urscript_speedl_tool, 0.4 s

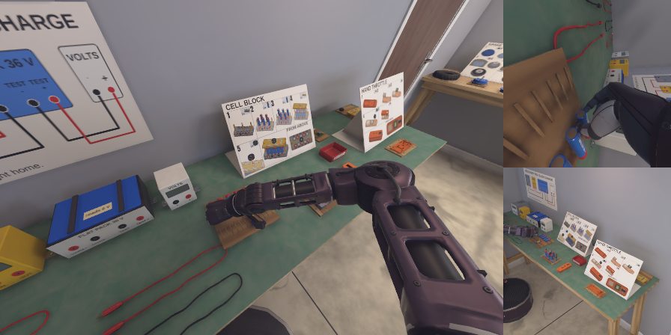R -119 504 290, -31 79 53, -86 0 -50, 11, tips 12 23 104, 13 56 105, 6 36 62, -8 34 55, -18 33 50. Base. Camera 526, 0 70 72, 100 0 0

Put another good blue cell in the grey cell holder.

speedl(in_tool([0.000, 0.000, 0.000, 0.00, 0.00, 0.00]), a=5)
rq_move(241)
set_thumb([-0.001, 0.009, 0.000])
set_index([0.000, -0.014, 0.000])
set_middle([0.000, 0.000, 0.000])
set_ring([0.000, 0.000, 0.000])
set_little([0.000, 0.000, 0.000])
set_base([0.000, 0.000, 0.000])
